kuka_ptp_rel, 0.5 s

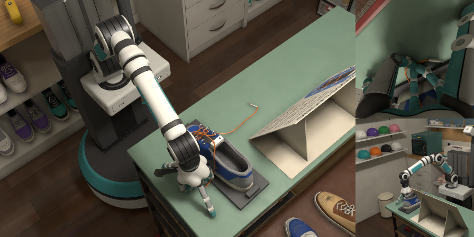R joints 12 31 78 8 72 -104, 661 -90 4, 1 12 -99, 0 99 12, 0, tips 0 -7 135, 112 -36 130, 6 4 136, -6 4 137, -112 -37 129. Torso joints 454. Base. Camera 1087 -420 1114, -48 33 -81, 66 75 -8

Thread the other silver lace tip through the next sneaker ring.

GRIP(0.5)
SET_thumb({thumb_x 0.0, thumb_y 1.1, thumb_z -0.9})
SET_index({index_x -7.2, index_y 2.4, index_z 6.6})
SET_middle({middle_x -1.0, middle_y -0.9, middle_z -0.8})
SET_ring({ring_x 1.1, ring_y -0.1, ring_z -0.8})
SET_little({little_x 8.6, little_y 2.8, little_z 6.8})
